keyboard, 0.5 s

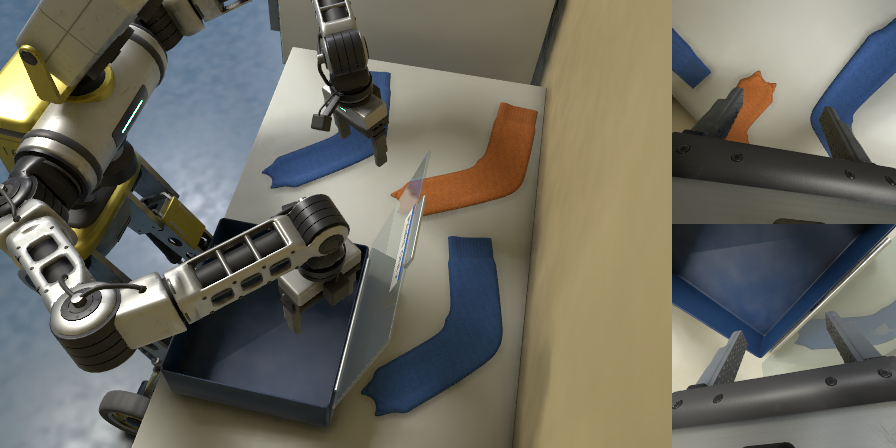R -24 933 511, -1 100 1, 75 0 66, 89. L 45 947 837, 15 99 -2, -64 11 76, 86. Base. Camera 1953, 0 82 58, 100 0 0

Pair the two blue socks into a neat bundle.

R> a13 f11 w61 e36 j1 x16 L> d79 f38 s38 k14 q53 l6 x18
